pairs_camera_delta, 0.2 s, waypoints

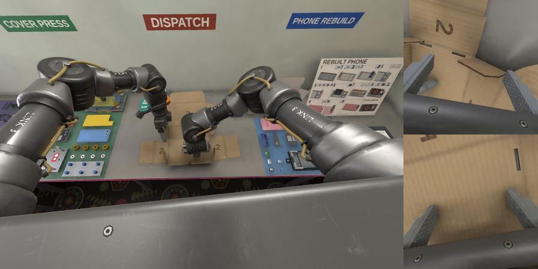R -26 75 782, -2 20 98, 100 -6 3, 98. L -180 -15 769, 2 66 75, -8 -74 66, 100. Base. Head -6 60. Camera 732, 0 -50 -87

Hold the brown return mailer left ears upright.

R: position x=+0 y=+5 z=+9 rotation rx=-0.4 ry=-0.1 rz=+0.0 grip=+1 | L: position x=+1 y=+8 z=-13 rotation rx=-0.1 ry=+0.0 rz=+0.0
